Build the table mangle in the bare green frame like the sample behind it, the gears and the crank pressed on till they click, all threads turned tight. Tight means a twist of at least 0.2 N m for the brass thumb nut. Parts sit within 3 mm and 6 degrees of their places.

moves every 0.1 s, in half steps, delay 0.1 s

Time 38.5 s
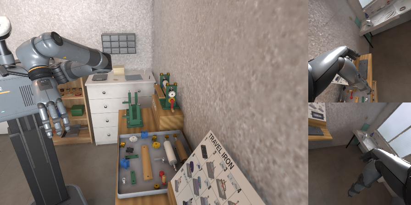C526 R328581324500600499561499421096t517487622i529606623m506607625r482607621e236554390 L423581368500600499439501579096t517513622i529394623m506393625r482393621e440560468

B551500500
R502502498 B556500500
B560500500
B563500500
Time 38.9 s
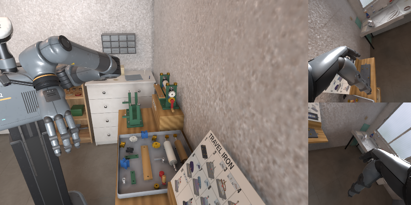C526 R342582306500600499561500421096t517487622i529606623m506607625r482607621e249554373 L437582349500600499439501579096t517513622i529394623m506393625r482393621e453561451

B566500500
B567500500
B566500500
B565500500
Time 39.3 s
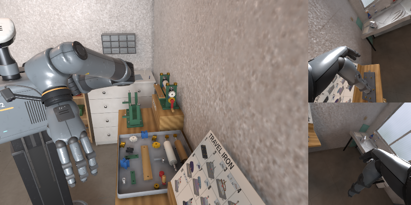C526 R359582283500600500561500421096t517487622i529606623m506607625r482607621e266554351 L455582326500600499439500579096t517513622i529394623m506393625r482393621e470561429

B561500500
B557500501
B551500501
B545500500
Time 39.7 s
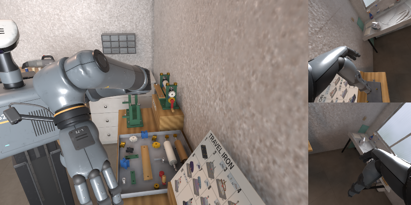C526 R375582262500600500561500421096t517487622i529606623m506607625r482607621e282554330 L471582306500600499439500579096t517513622i529394623m506393625r482393621e486561408

B537500500
B529500500
B520500500
R496496506 B511500500
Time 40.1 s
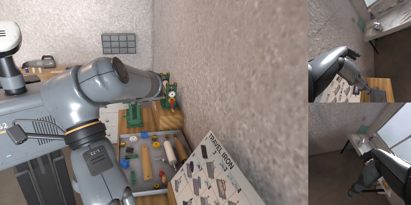C526 R385582250500600500561500421096t517487622i529606623m506607625r482607621e293554317 L480582294499600500439500579096t517513622i529394623m506393625r482393621e497561395

B504500501
B500500507
B499500516
B499500527
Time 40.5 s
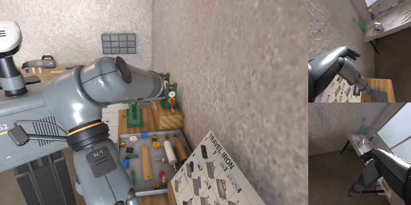C526 R387582249500600500562500422096t517487622i529606623m506607625r482607621e295554314 L481582294500600499438500579096t517513622i529394623m506393625r482393621e498561393

R506500500 L506502502 B500500536
B501500544
B500500550
R502500502 B500500557
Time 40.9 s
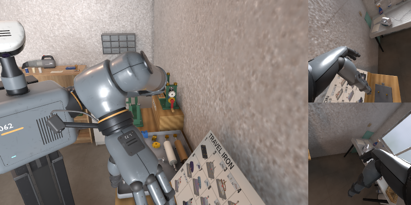C526 R405582251500600500571500429096t517487622i529606623m506607625r482607621e304554306 L494582306500600499430500571096t517513622i529394623m506393625r482393621e499561405

B500500563
R500498502 B500500569
L502500502 B500500574
B500500578
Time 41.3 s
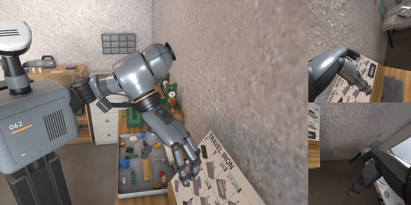C526 R433582259500600500583500444096t517487622i529606623m506607625r482607621e324555294 L510582331500600499418500557096t517513622i529394623m506393625r482393621e497561427

R502500502 B500500581
L500498504 B500500583
B500500584
L498498502 B500500584
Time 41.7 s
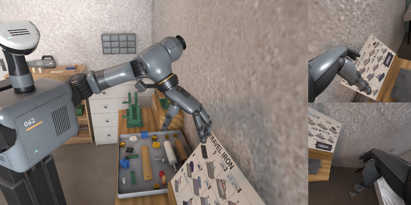C526 R467582277500600500594500465096t517487622i529606623m506607625r482607621e351555284 L524582365500600499406500535096t517513622i529394623m506393625r482393621e488561455

B500500583
B500500581
B500500578
B500500574
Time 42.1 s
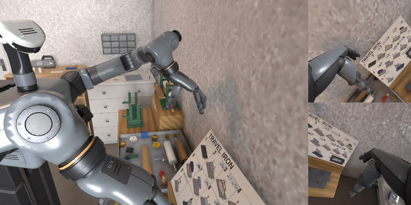C526 R495582302500600500599500489096t517487622i529606623m506607625r482607621e382555281 L530582402500600499401500511096t517513622i529394623m506393625r482393621e472561481

B500500569
B500500563
L498500498 B500500556
R498500498 B500500548
